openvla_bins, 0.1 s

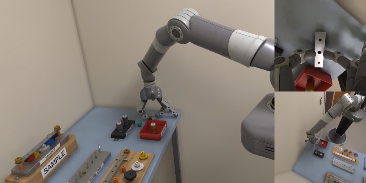R 87 132 1418, 13 92 37, 98 -18 9, 16, tips 0 -23 158, 30 114 166, 0 17 160, -30 113 166. Base. Camera 1527, -13 -92 -37

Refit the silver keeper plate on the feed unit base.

125 120 124 129 133 130 3 128 129 128 128 127 129 128 126 127 128 124 130 128 128 128
